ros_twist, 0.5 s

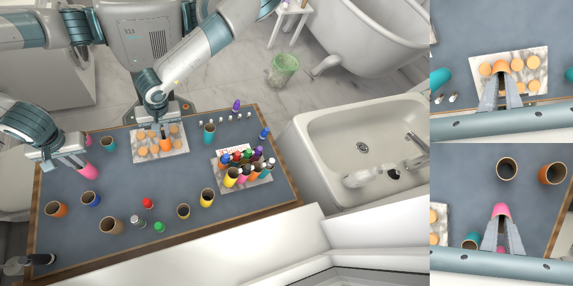R 537 -312 98, 0 0 -100, -5 -100 0, 12. L 507 -32 112, 0 0 -100, -5 -100 0, 13. Base. Camera 901 -47 778, -42 24 -88, 32 94 11

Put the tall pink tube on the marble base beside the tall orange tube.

right_twist: {linear: {x: -0.006, y: 0.042, z: 0.061}, angular: {x: 0.00, y: 0.00, z: 0.00}}
right_gripper: {position: 0.017}
left_twist: {linear: {x: 0.000, y: -0.001, z: 0.002}, angular: {x: 0.00, y: 0.00, z: 0.00}}
left_gripper: {position: 0.017}
cmd_vel: {linear: {x: 0.000, y: 0.000}, angular: {z: 0.000}}
